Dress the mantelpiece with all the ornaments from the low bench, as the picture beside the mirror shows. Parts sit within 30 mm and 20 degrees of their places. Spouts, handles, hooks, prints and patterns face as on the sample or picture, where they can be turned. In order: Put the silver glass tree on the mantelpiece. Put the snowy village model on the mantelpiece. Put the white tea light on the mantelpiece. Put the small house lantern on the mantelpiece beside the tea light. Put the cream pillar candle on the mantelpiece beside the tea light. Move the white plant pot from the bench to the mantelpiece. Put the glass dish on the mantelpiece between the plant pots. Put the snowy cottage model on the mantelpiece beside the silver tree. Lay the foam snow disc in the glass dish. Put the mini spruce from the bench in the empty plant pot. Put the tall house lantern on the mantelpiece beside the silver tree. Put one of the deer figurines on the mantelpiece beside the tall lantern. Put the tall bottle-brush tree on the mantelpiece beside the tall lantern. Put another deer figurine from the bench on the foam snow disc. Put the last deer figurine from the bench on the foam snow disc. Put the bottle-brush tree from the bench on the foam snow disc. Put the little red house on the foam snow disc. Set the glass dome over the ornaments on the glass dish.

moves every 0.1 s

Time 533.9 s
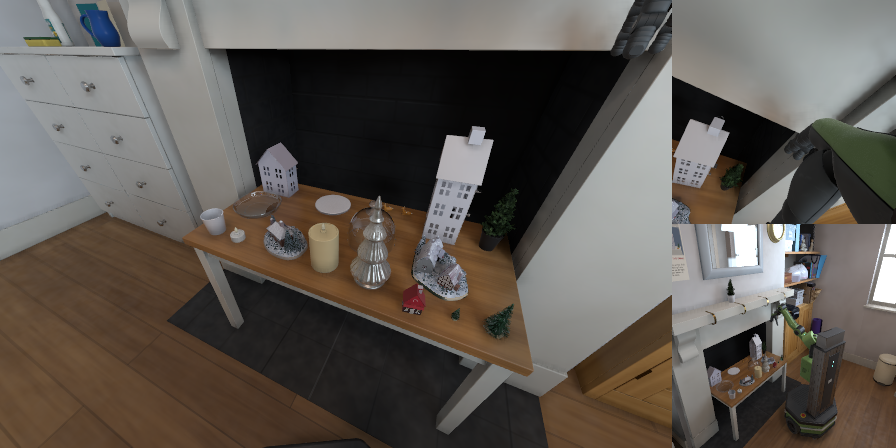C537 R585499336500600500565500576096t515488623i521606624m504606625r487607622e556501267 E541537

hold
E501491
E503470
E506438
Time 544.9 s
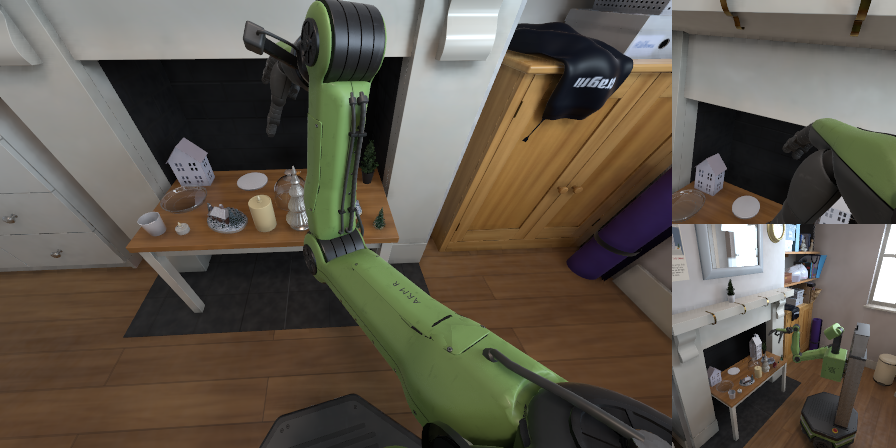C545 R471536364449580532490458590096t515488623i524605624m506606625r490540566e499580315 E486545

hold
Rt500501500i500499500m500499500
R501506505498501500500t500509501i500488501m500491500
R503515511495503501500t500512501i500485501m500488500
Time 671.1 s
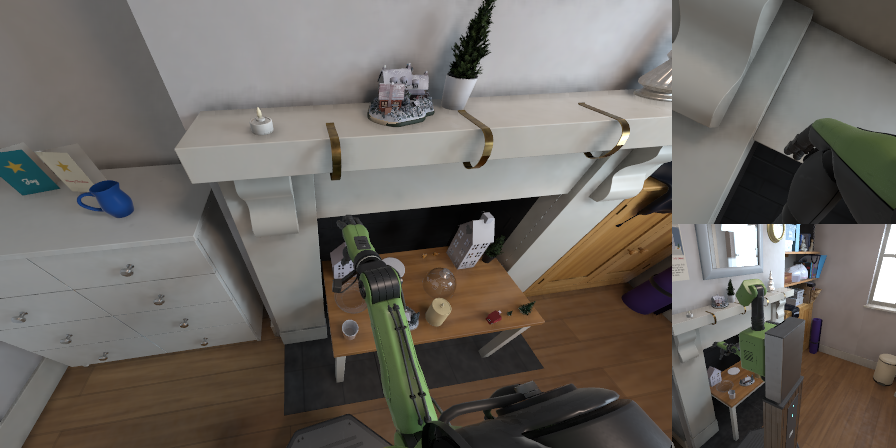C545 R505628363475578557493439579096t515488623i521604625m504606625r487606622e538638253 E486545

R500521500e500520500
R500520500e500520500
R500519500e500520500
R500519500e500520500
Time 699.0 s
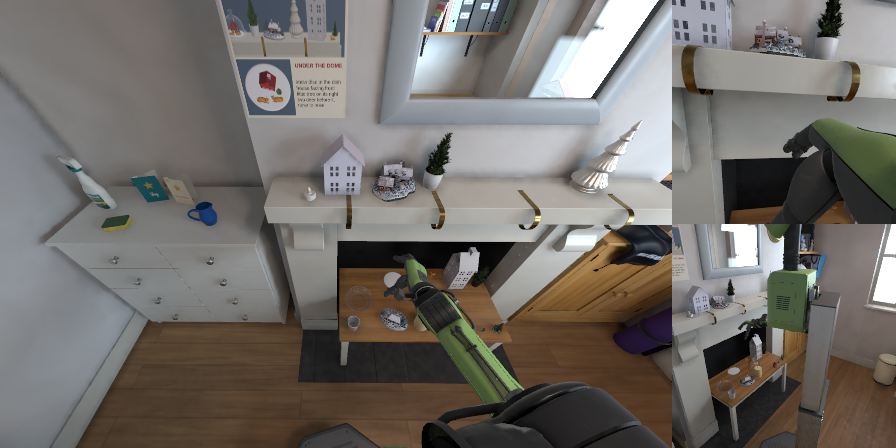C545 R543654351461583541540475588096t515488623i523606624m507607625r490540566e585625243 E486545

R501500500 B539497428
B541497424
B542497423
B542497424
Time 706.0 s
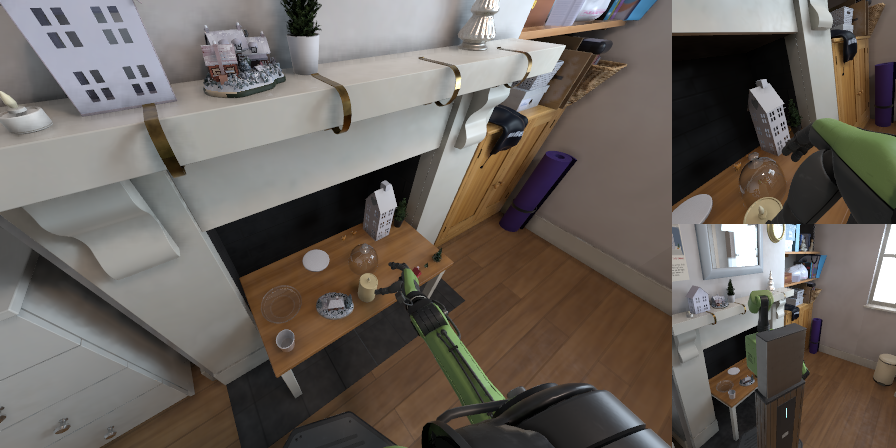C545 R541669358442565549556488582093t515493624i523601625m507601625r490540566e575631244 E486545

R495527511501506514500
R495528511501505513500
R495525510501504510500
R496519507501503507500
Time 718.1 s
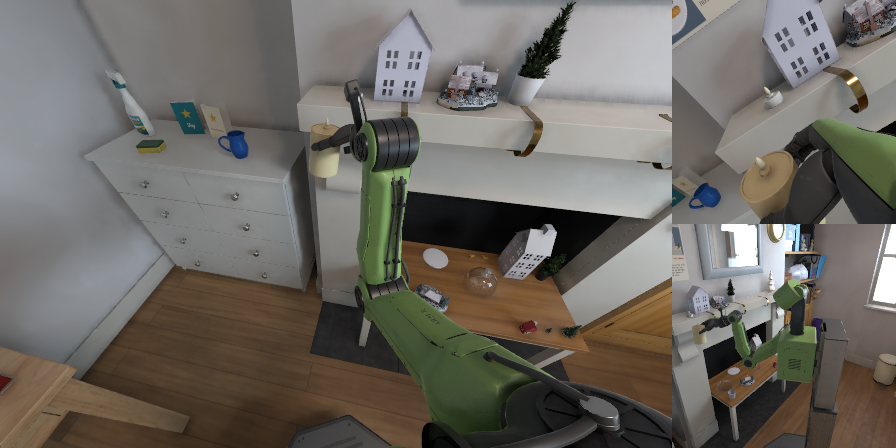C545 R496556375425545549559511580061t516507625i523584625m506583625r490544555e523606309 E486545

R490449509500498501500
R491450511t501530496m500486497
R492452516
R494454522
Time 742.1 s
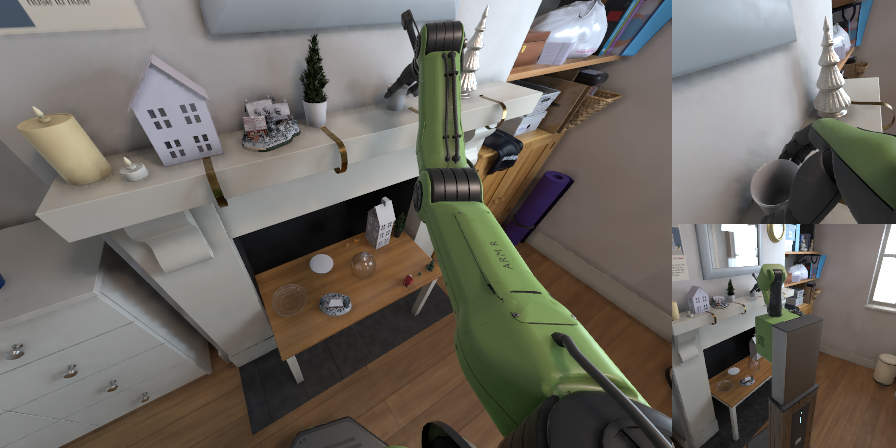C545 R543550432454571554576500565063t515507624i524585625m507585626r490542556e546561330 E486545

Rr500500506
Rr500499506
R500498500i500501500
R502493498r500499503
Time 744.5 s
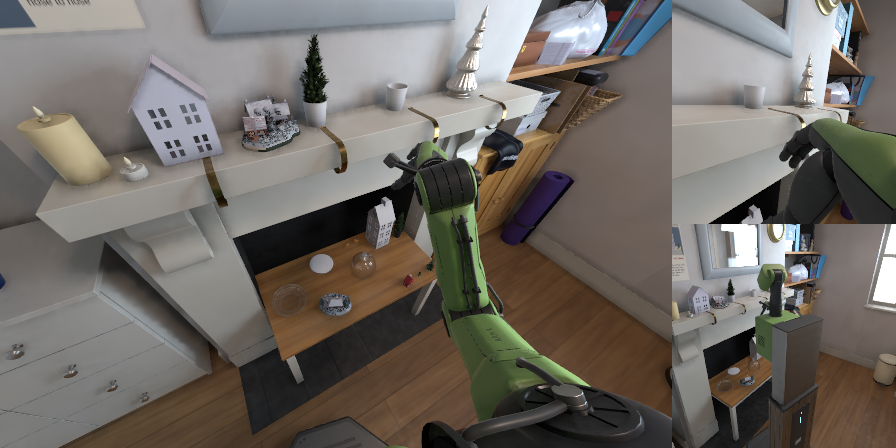C545 R539578371478577559553458574070t515504624i524589625m507589626r490540566e565615298 E486545

R476547491501485491500
R475546494501485492500
R475544495501486492500
R479537497501489494500
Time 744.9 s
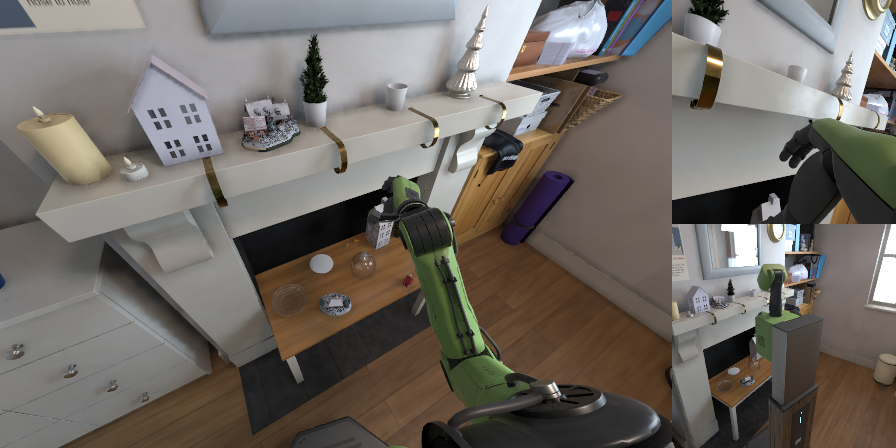C545 R529599368476580555530452582070t515504624i524589625m507589626r490540566e563628280 E486545

R484528498501492496500
R491516499501495497500
hold
hold
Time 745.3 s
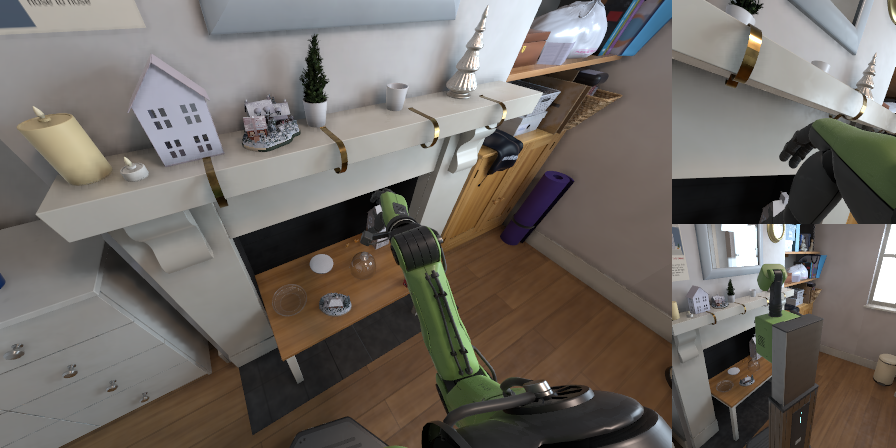C545 R525606367476580555520449584070t515504624i524589625m507589626r490540566e560631273 E486545

R499500500
hold
hold
hold
R499499500
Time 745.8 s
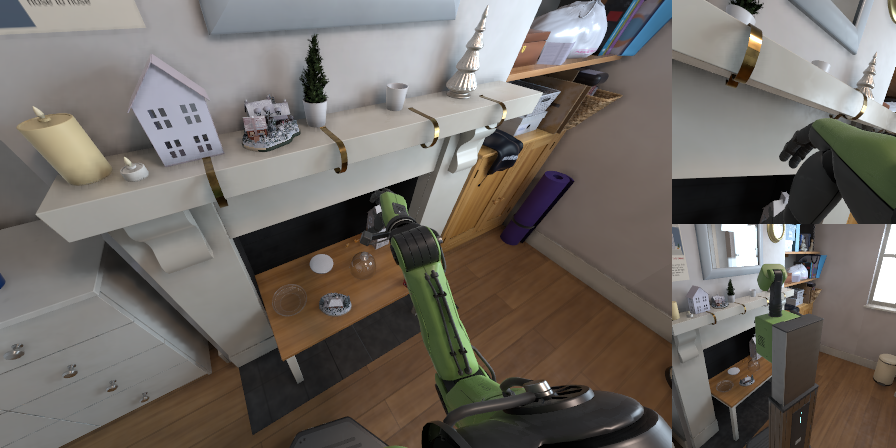C545 R525606367475580555521449584070t515504624i524589625m507589626r490540566e560631273 E486545

hold
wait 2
Ri500501500
Rt500496500i499505501m499503500r500499505
Rt500491500i498507501m499509500r499502527
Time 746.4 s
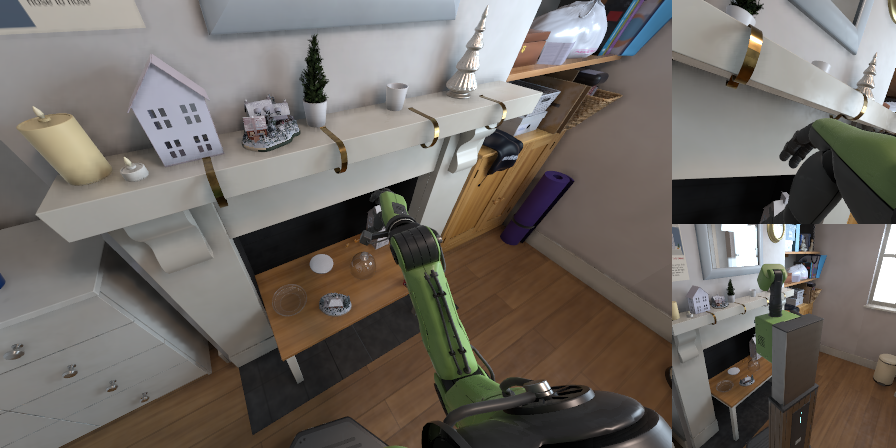C545 R525606367475580554521449584072t515503624i524591626m507590626r490540567e559631274 E486545

Rt500486499i498513499m498514500r497529551
Rt500488498i498508499m498513499r496557548
Ri499507498m498508499r499557526
Rr501533506
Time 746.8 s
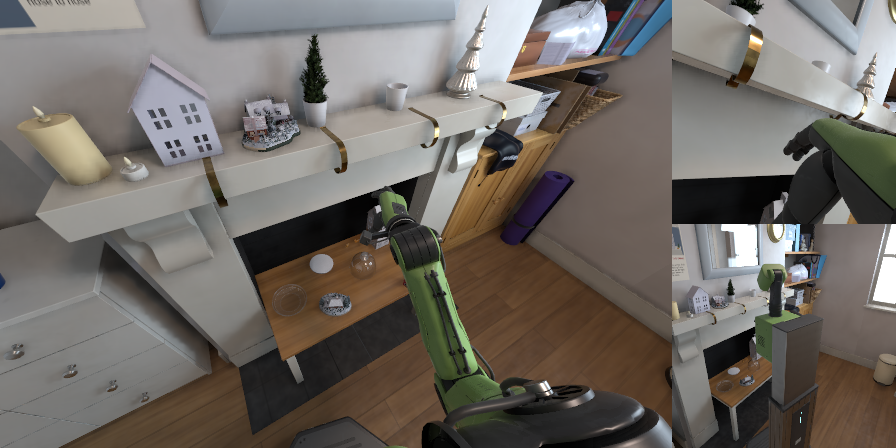C545 R525606367475580554521449584096t515489623i521603625m504605625r487589624e559631274 E486545

Rt500499500r501515498
Rr500509498
hold
hold
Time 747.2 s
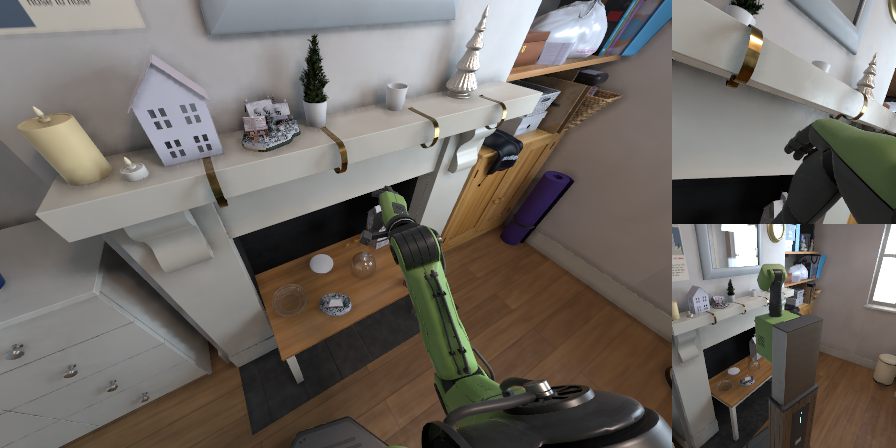C545 R525606367475580554521449584096t515488623i521605624m504606625r488606622e559631274 E486545

hold
B496500505
B486500519
B472499537
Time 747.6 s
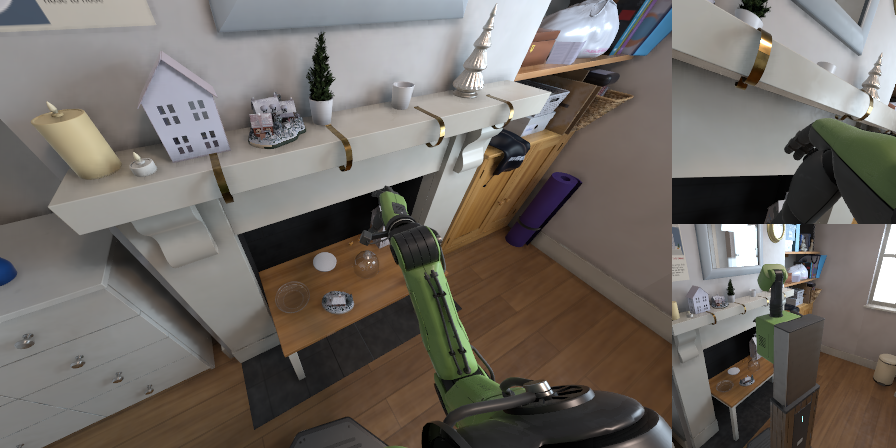C545 R525607367475580554521450584096t515488623i521605624m504606625r488607622e560631273 E486545

R499498496 B461498550
B458498554
R500499498500500500500 B462498548
B472499536
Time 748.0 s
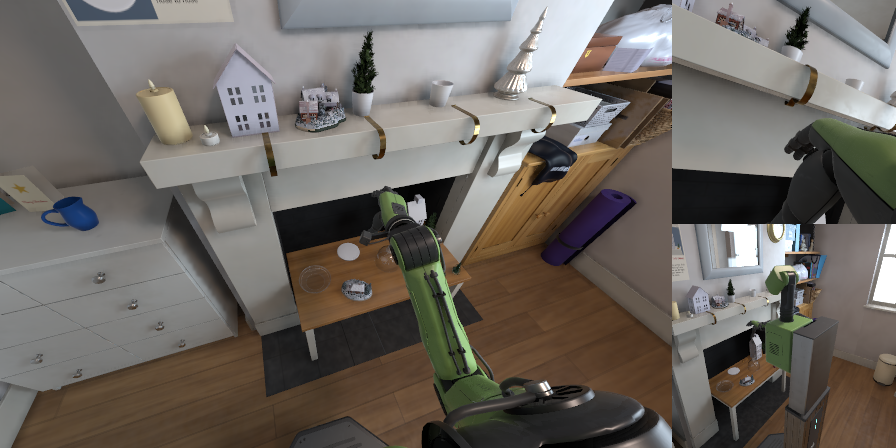C545 R525606367475580554520449584096t515488623i521605624m504606625r488607622e560631275 E486545

B487500517
R501501503
R500502503
hold
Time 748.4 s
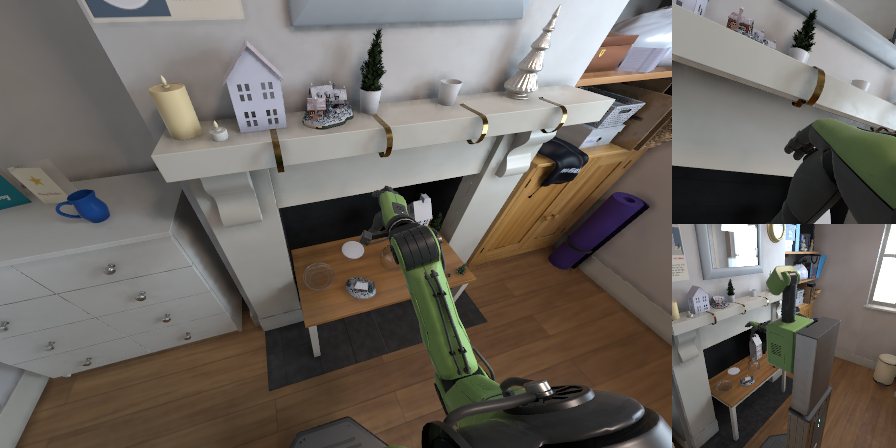C545 R525606367475580554521450584096t515488623i521605624m504606625r488607622e560631273 E486545

hold
hold
hold
hold
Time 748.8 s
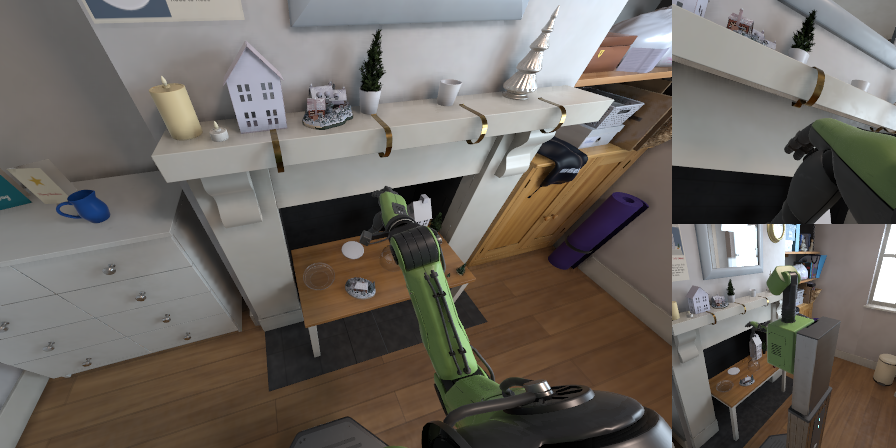C545 R525606367475580554521450584096t515488623i521605624m504606625r488607622e559631274 E486545

R500501500
R500503500e500503500
R500507500e500508501
R500512500e500513501
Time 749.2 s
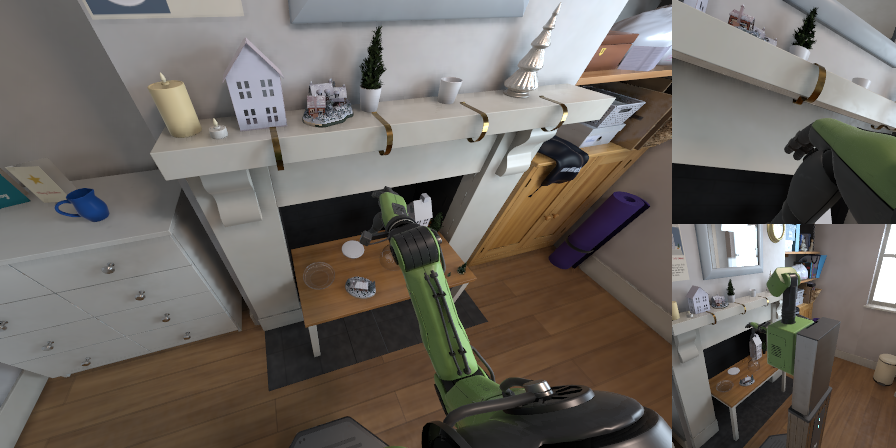C545 R525607367475580554521450584096t515488623i521605624m504606625r488607622e560630274 E486545

R500516500e500517501
R500520500e500520500
R499523500e500521498
R499525500e501521496
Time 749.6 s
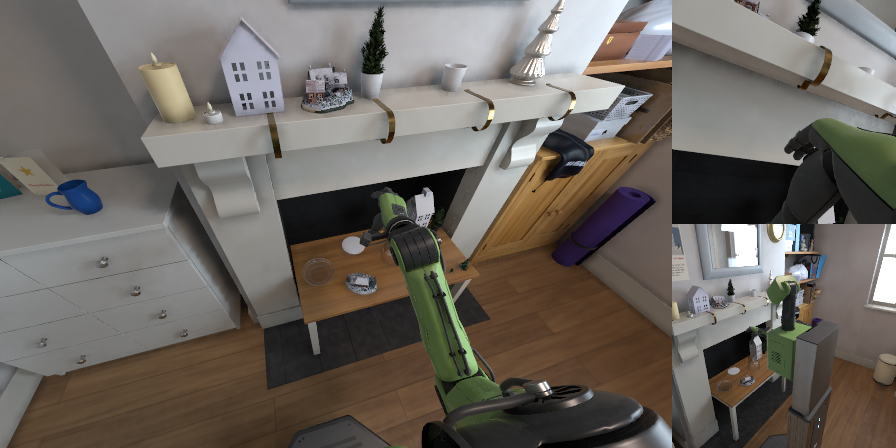C545 R525608367475580554520450584096t515488623i521605624m504606625r488607622e560630273 E486545

R500523500e501520498
R500521500e501520499
R500519500e500520501
R499519500e499520501
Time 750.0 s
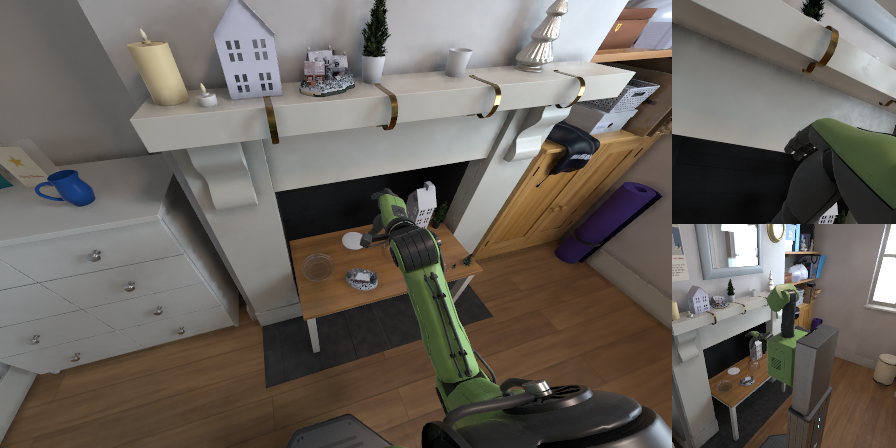C545 R525608367475580554520450584096t515488623i521605624m504606625r488607622e560630272 E486545

R499520500e500520500
R500520500e500520500
R500520500e500520500
R500519500e500520500
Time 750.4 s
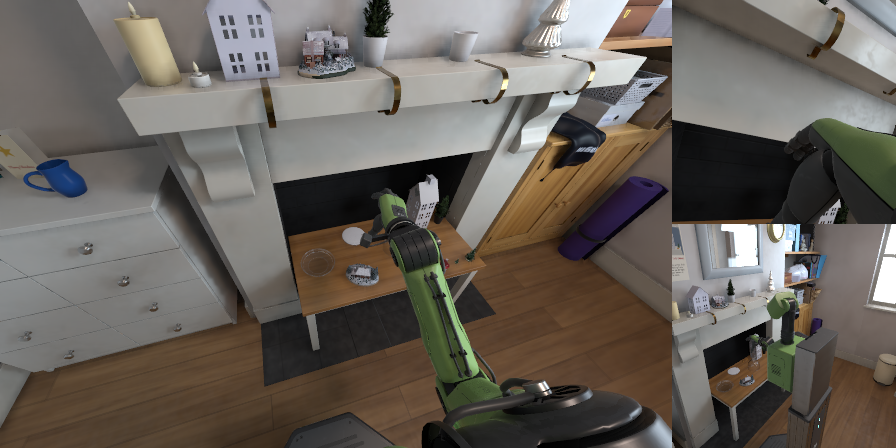C545 R525608367475580554520450584096t515488623i521605624m504606625r488607622e560630272 E486545

R499521500e500520499
R499520500e500520500
R500519500e500520501
R500520500e500520500
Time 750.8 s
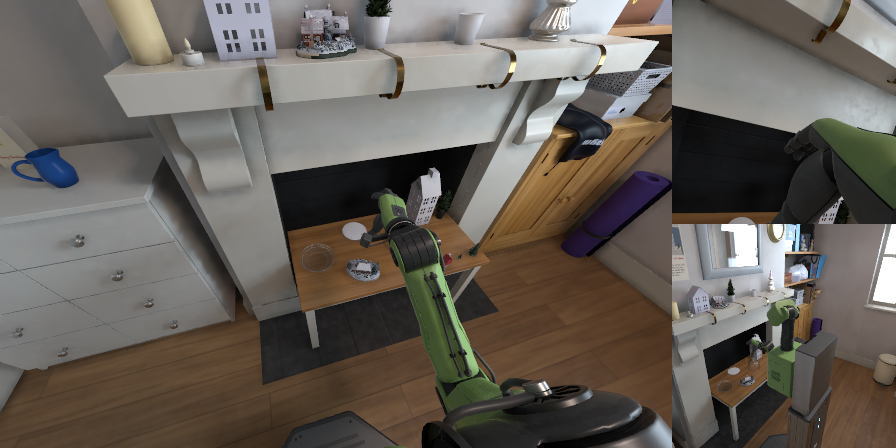C545 R525608367475580554520450584096t515488623i521605624m504606625r488607622e560630272 E486545

R500521500e500521499
R500520499e500521500
R500521499e500521500
R499521500e499521500
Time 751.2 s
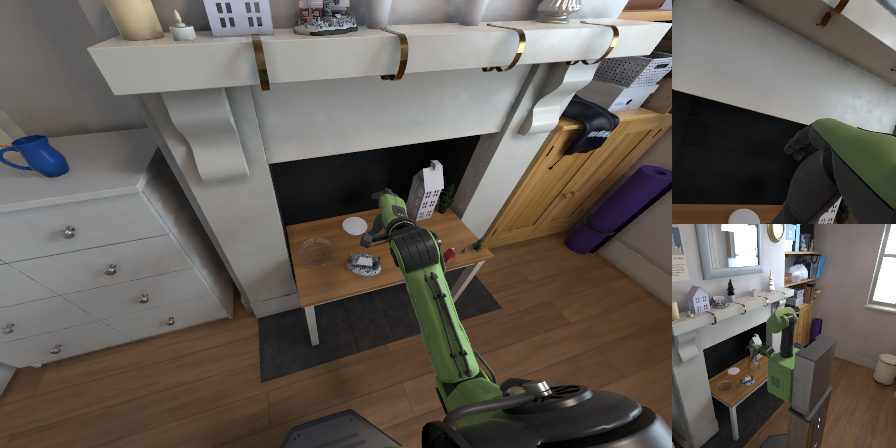C545 R525608367475580554520450584096t515488623i521605624m504606625r488607622e560630272 E486545

R499521500e499521500
R500521500e500521500
R500521500e500521500
R500520500e500521500
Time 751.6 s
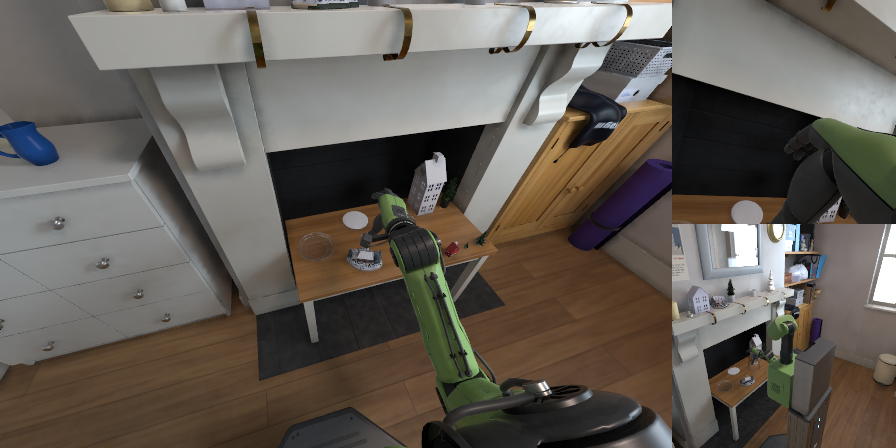C545 R525608367475580554520450584096t515488623i521605624m504606625r488607622e560630272 E486545

R499520500e500520500
R500519500e500520501
R500517500e499520503
R500511500e498516505
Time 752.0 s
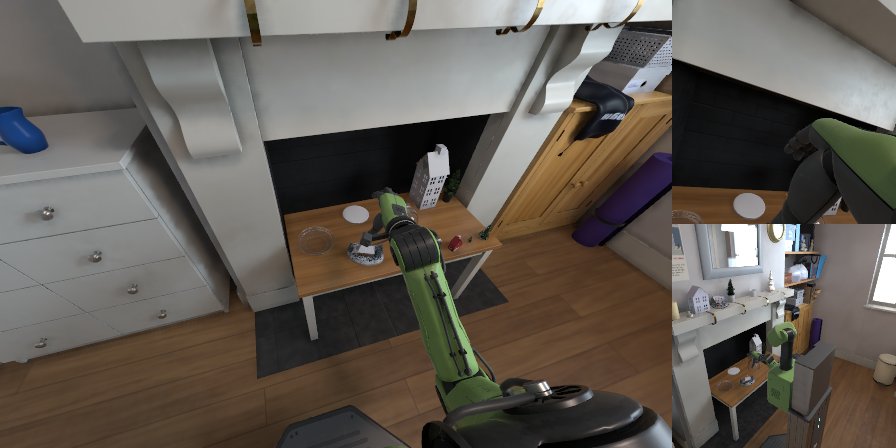C545 R525607367475580554521450584096t515488623i521605624m504606625r488607622e560630273 E486545

R499506500e499510503
hold
R500501500
hold
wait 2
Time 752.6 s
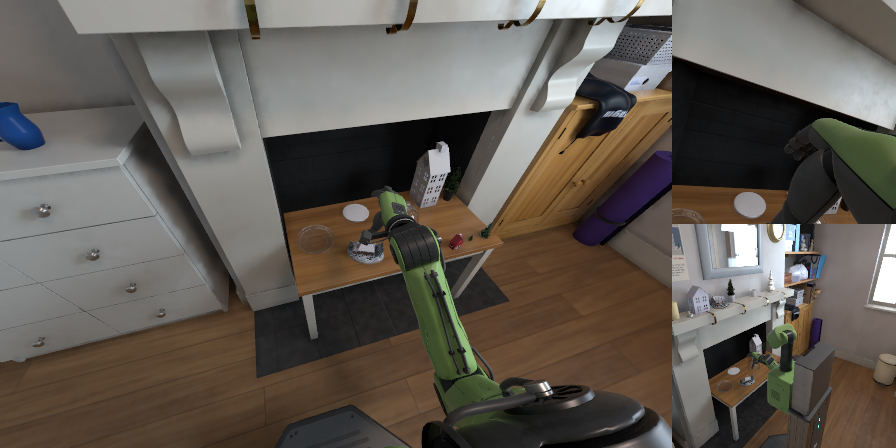C545 R525606367475580554521450584096t515488623i521605624m504606625r488607622e559631274 E486545

R494509503501497499500t500505501i500491501m500494500r500495500
R487519506502495497500t500512501i500483501m500487500r500488500
R481528510503493496500t500513501i500485501m500487500r500488500
R476535512504492495500t500513500i500487500m500487500r500488500
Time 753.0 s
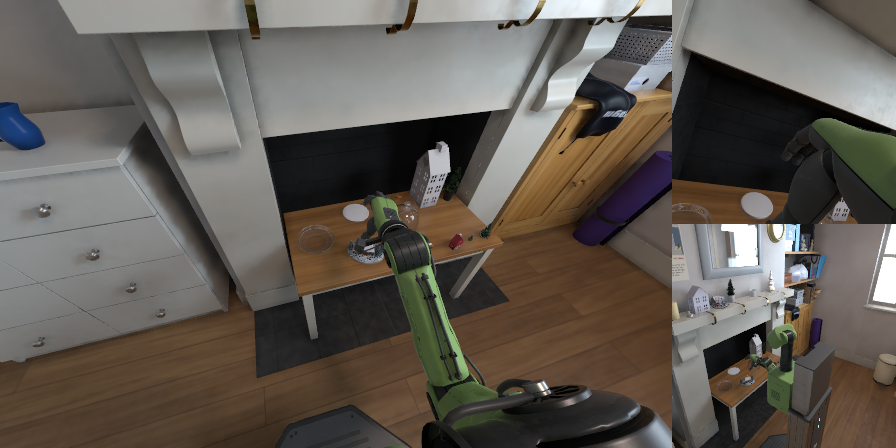C545 R520613370474580555513447584079t515499624i521590625m504594625r488596622e554633270 E486545

R474539512504492495500t500512500i500487500m500488500r500488500
R473539512505493495500t500512500i500488500m500488500r500488500
R473540512506493494500t500512500i500488500m500488500r500488500
R472540512506494494500t500511500i500488500m500488500r500488500
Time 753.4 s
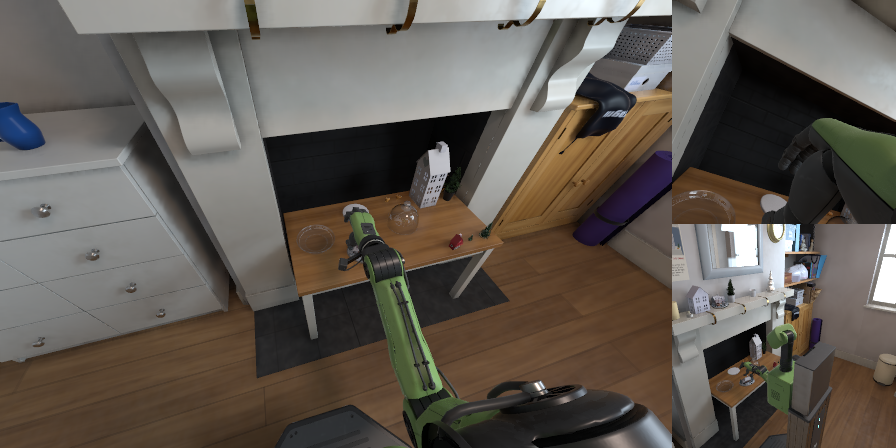C545 R508631375475578557498440580049t515513624i521575625m504579625r488581622e542636264 E486545

R472539512506495495500t500510500i500495500m500488500r500488500
R472539512506496495500t500509500i500495500m500495500r500490500
R473539511506496495500t500504500m500495500r500495500
R473539511506497495500t500503500r500497500
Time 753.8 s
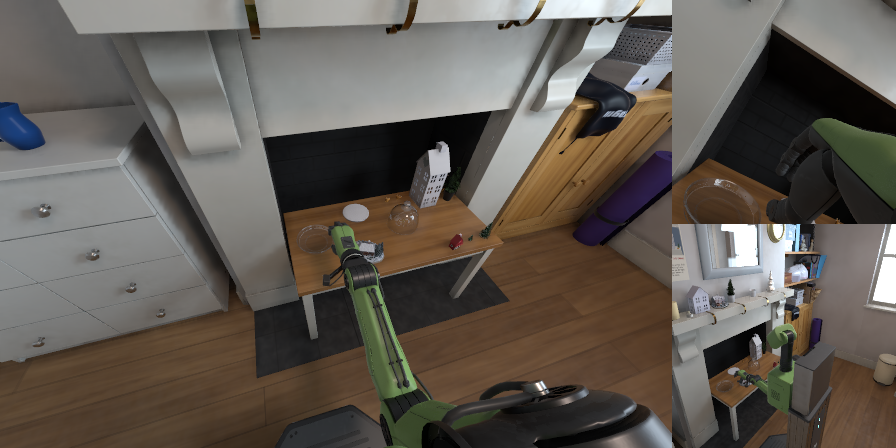C545 R496648381477574563488434574029t515524624i521567625m504569625r488568622e532636263 E486545

R475536511506497495500t500501500m501500500
R478533510505498496500t500506499i500497500m500499500
R483527507503498497500t500502500i500499500
R488520505502499498500t500505499i500497499m500497500
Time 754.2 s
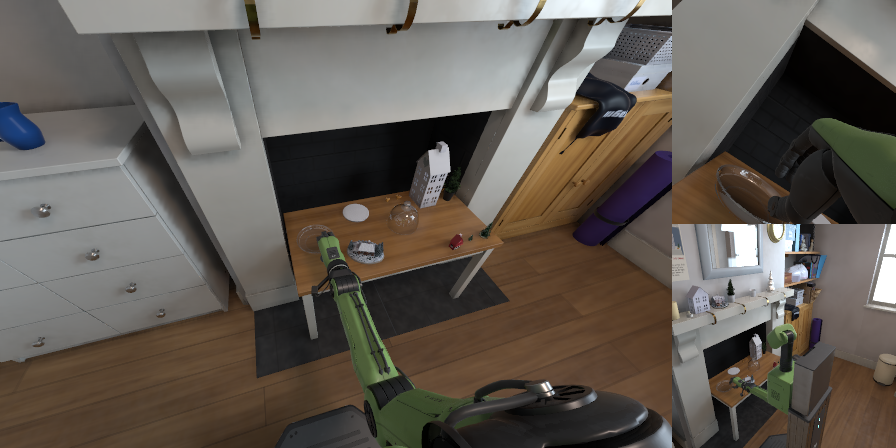C545 R487663385479571567481430568023t515528624i521564625m504567625r488567622e526634268 E486545

R494510503t500499500i500502500m500499500
hold
Rm500501500
hold
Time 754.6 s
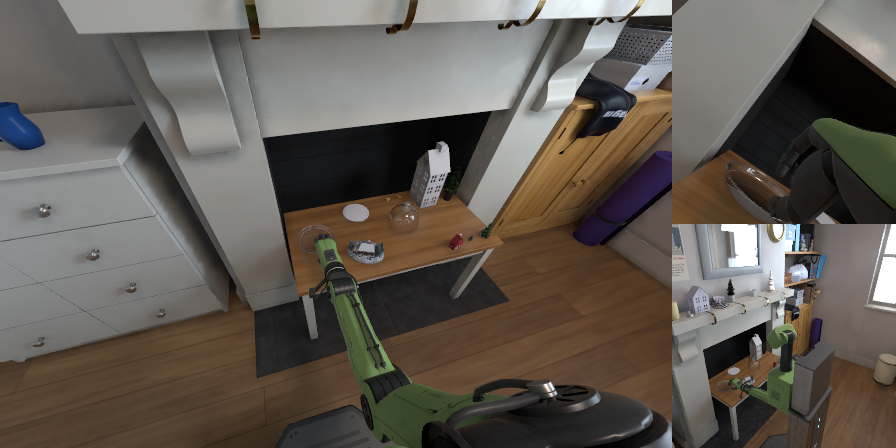C545 R486665386480571568480429568024t515527624i521566625m504566625r488567622e525633270 E486545

hold
hold
hold
R501500500
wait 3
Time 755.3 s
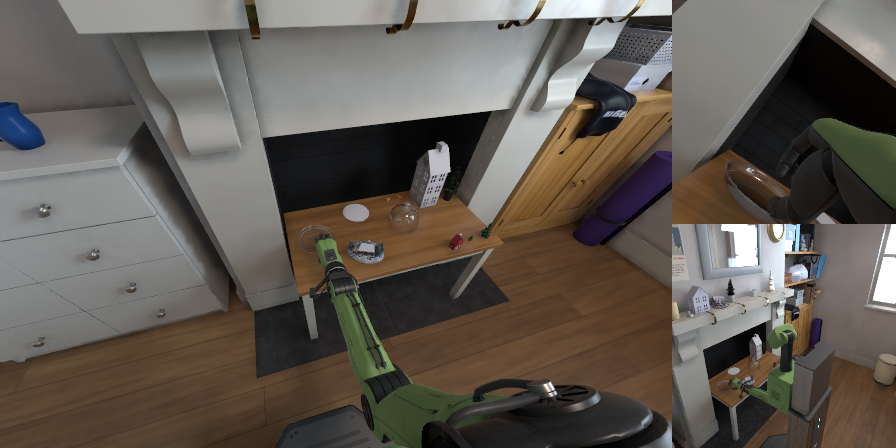C545 R486665386480571568480429568024t515527624i521566625m504566625r488567622e525633270 E486545

R499508504500500499500
R498516508
R498518508
R498516506
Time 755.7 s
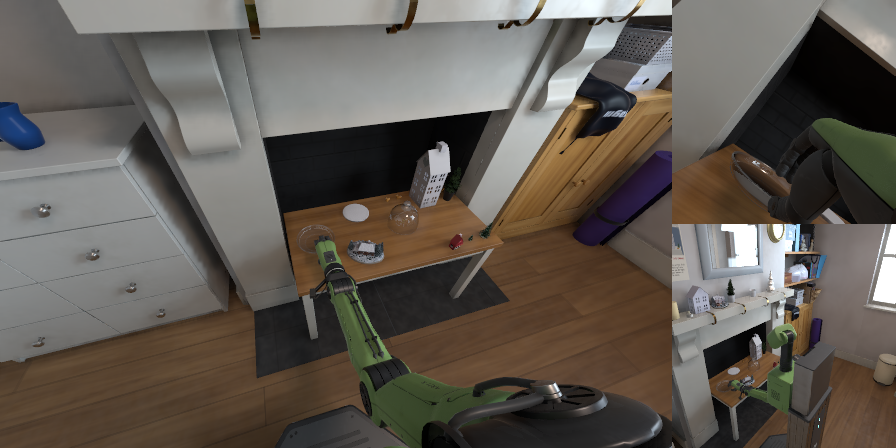C545 R485671389480571568479429568024t515527624i521566625m504566625r488567622e524632275 E486545

R499512504
R499508504
R499507503
R499505502500500500500
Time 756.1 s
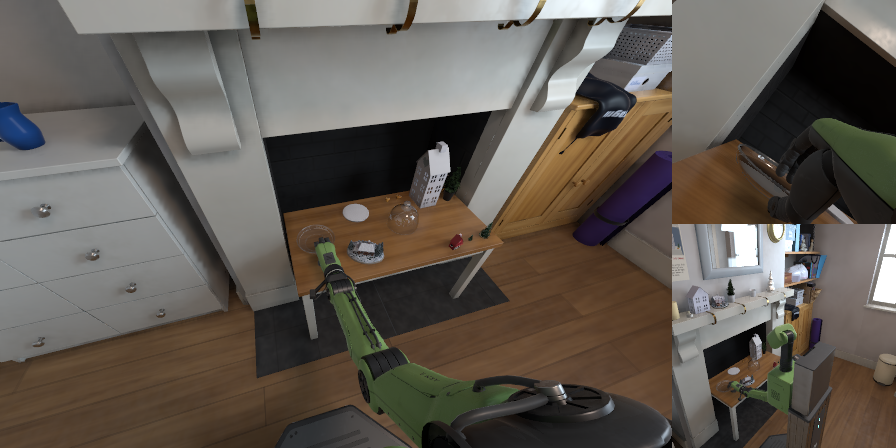C545 R485675390480571568479429568024t515527624i521566625m504566625r488567622e524630279 E486545

R500503501
hold
hold
Rt500503500i500496500m500496500r500496500
Rt500504500i500495500m500495500r500495500
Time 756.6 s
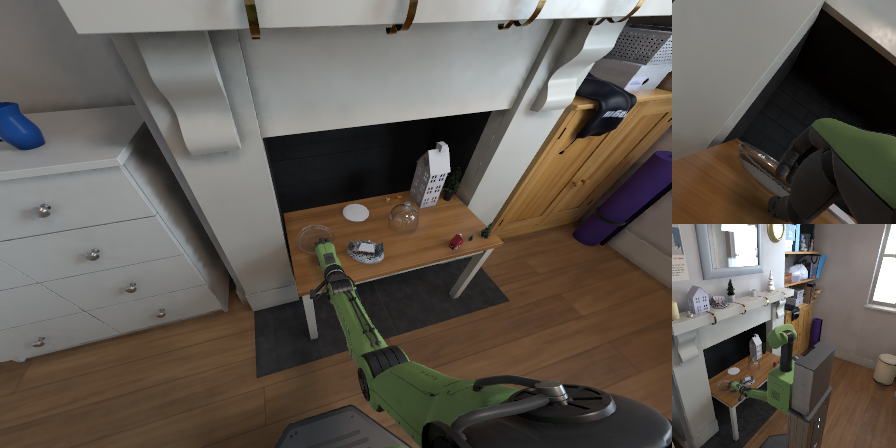C545 R485675391480571568479429568021t515528624i521564625m504564625r488565622e524629280 E486545

Ri500495500m500495500r500495500
Rt500503500i500495500m500495500r500495500
Rt500503500i500495500m500495500r500495500
Rt500503500i500495500m500495500r500495500
